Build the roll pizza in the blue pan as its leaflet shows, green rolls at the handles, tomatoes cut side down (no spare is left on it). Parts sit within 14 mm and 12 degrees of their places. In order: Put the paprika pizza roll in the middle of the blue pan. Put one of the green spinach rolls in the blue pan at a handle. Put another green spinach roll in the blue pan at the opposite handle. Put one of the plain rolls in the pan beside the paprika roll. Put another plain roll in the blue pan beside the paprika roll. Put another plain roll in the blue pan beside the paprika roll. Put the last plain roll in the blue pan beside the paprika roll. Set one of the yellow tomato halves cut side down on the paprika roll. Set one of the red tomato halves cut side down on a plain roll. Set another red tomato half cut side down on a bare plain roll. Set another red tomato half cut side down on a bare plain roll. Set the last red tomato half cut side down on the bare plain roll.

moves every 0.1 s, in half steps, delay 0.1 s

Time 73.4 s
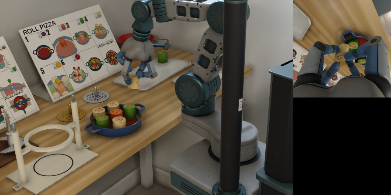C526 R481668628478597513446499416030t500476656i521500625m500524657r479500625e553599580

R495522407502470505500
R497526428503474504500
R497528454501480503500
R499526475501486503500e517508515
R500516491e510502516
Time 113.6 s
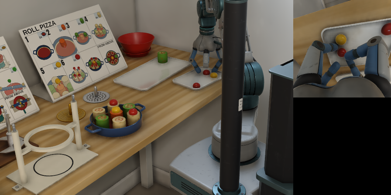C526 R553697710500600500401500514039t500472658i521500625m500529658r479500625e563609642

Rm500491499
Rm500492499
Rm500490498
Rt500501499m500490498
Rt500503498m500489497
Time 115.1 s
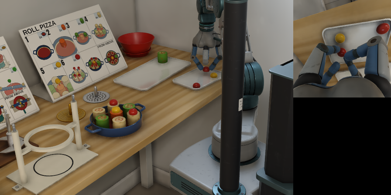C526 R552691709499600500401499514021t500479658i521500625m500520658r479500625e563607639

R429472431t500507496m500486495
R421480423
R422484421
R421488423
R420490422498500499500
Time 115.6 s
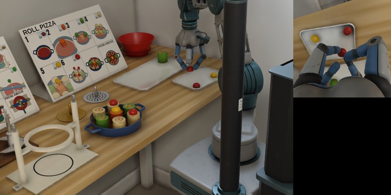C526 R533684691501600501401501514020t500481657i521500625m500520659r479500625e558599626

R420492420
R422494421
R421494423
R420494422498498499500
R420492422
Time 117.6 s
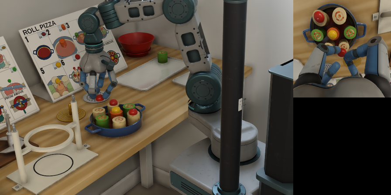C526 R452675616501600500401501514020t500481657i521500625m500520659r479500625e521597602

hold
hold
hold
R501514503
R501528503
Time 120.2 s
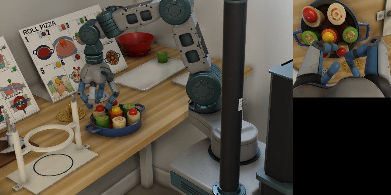C526 R451684616500600500401500514042t500469657i521500625m500531658r479500625e519597602

R533456524501508498500
R555466542500512500500
R577482556500514500500
R588494562501514498500
R586500561501514498500
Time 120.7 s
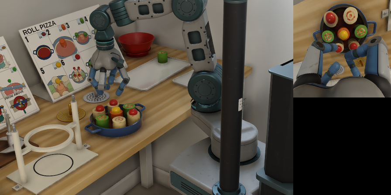C526 R463675624500600500402500522042t500470657i521500625m500531658r479500625e530595603

R584504562501514498500
R586506565500514500500
R586508565500514500500
R585508564501514498500
R583506563501514498500e541502511
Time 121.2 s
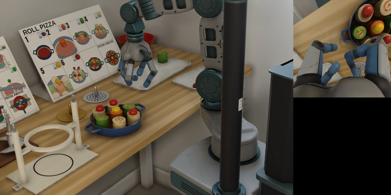C526 R487676641500600500406500535042t500470657i521500625m500531658r479500625e547594604

R584506566501516498500
R586508565500514500500
R584512562500514500500
R586514561501514498500
R589514560501514498500
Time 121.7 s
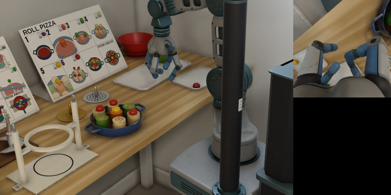C526 R510678658500600500412500547042t500470657i521500625m500531658r479500625e557594607

R587514559500514500500
R584514557502516501500
R575514551502514501500
R564514542501510498500
R545512530501508498500
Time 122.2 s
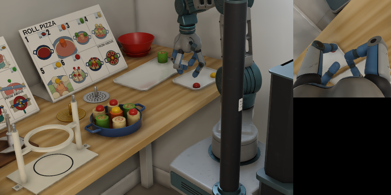C526 R533682673500600500419500558042t500470657i521500625m500531658r479500625e562595611

R528510520
R514504509
R505502503500502500500
hold
hold
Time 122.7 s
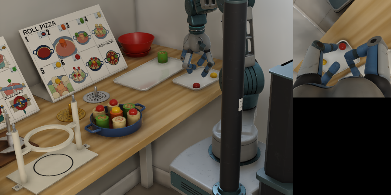C526 R540684678500600500421500562042t500470657i521500625m500531658r479500625e564596614

Rt500502500m500498500
hold
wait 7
R496514505
R492530507
R493542506
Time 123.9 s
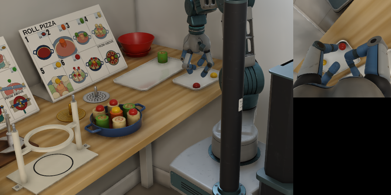C526 R540685678500600500421500562038t500471657i521500625m500529658r479500625e563596615

R496544503502500501500
R499534502
R499520502
R490508506
R481502513
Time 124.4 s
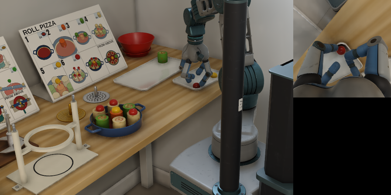C526 R539695679500600500421500562038t500471657i521500625m500529658r479500625e562597619

R476500518
R476500518
R486500511
hold
R504502495
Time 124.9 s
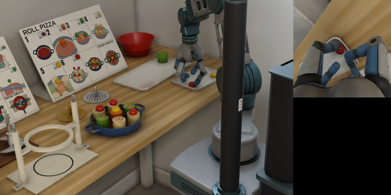C526 R534695683500600500421500562038t500471657i521500625m500529658r479500625e558598623

R508506493
R510506494
R507504494
hold
hold
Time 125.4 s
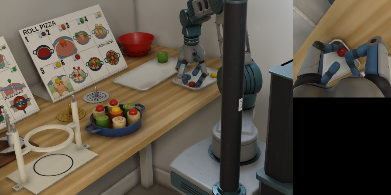C526 R536696682500600500421500562038t500471657i521500625m500529658r479500625e559598622

hold
Rt500511500m500491500
hold
Rm500491500
Rm500494500
Rt500504499m500491498
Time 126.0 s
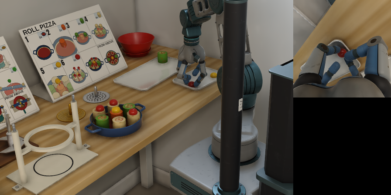C526 R536696682500600500421500562023t500480658i521500625m500522658r479500625e559598622

Rt500505499m500488497
Rt500507498m500486495
Rt500508497m500484493
Rt500509496
Rt500510494m500486493
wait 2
R500488500
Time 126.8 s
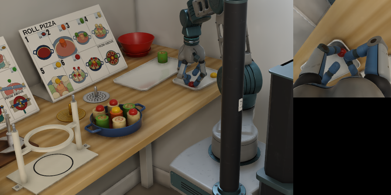C526 R536696682500600501421500562019t500481657i521500625m500520659r479500625e559598622

R499474497
R487460485
R473454467
R456458444
R444466427e506490450
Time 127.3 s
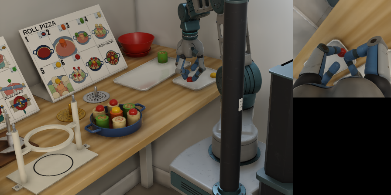C526 R533689678500600501421499562019t500482657i521500625m500520659r479500625e560596617

R439474418e507492452
R440480416
R436484415
R436486415
R438486415
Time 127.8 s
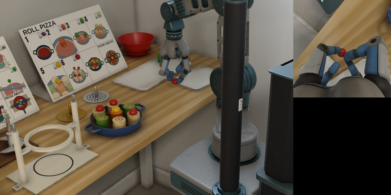C526 R517682657500600501421499562019t500482657i521500625m500520659r479500625e560594604

R439486414
R438488415
R437488417
R436490416
R436490416
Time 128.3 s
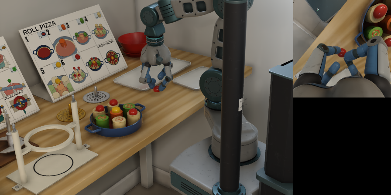C526 R500678635500600501421499562019t500482657i521500625m500520659r479500625e559595598

R435490418
R435490418
R435492418
R436492419
R441494428497498501500
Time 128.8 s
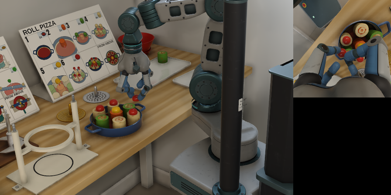C526 R482675612501600501422500562019t500482657i521500625m500520659r479500625e550595597

R451496439
R465498457497500501500
R478502472
R491502487
hold
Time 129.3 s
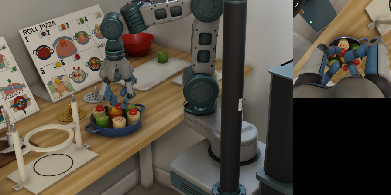C526 R470675598501600500421500562019t500482657i521500625m500520659r479500625e540594596

R500500500
hold
R500502500
R498514499
R497528496
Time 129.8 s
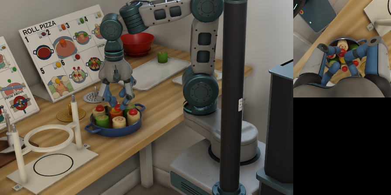C526 R469675597500600500421500562019t500482657i521500625m500520659r479500625e540594596

R497536496
R498538499e488498507
R500530500
R502518501
R500506500
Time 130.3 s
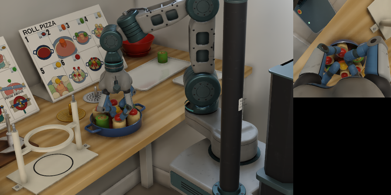C526 R469684597500600500421501562019t500482657i521500625m500520659r479500625e536594597

hold
hold
Rt500485499m500508499
Rt500489497
Rt500489496
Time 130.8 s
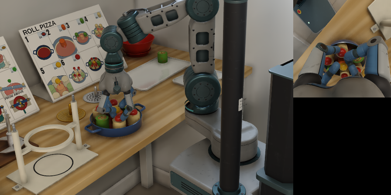C526 R469685597500600500421500562027t500476656i521500625m500522658r479500625e536594597

Rt500494500m500508500
Rt500498503m500504500
hold
Rt500502502
hold
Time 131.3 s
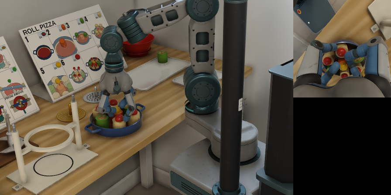C526 R469685597500600500421500562043t500469657i521500625m500530658r479500625e536594597

Rm500500499
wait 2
R500488500
R500472500
R501452498
R501436498501500503500
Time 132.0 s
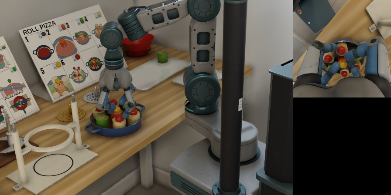C526 R469680597500600500421500562042t500470657i521500625m500530657r479500625e537594597

R502420501
R501410507
R506416529
R513430553
R518454566
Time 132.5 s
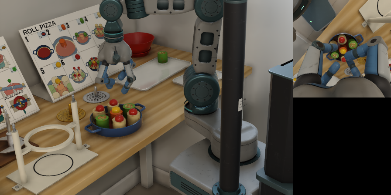C526 R470659601498600500421499561042t500470657i521500625m500530657r479500625e543594596

R516476565499500497500
R514492551
R511498534501502498500
R506500516501502498500
hold
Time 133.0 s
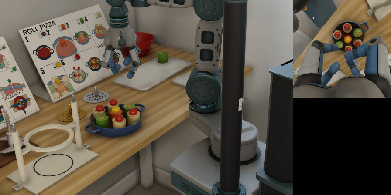C526 R474654614500600500422500562042t500470657i521500625m500530657r479500625e544594597

hold
hold
hold
hold
hold
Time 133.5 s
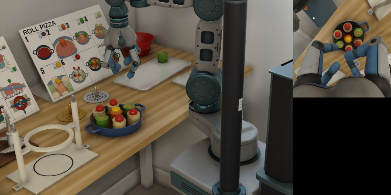C526 R474654614500600500422500562042t500470657i521500625m500530657r479500625e544594597

hold
hold
hold
hold
hold
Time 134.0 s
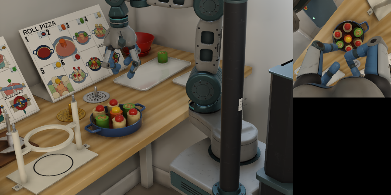C526 R474654614500600500422500562042t500470657i521500625m500530657r479500625e544594597

done
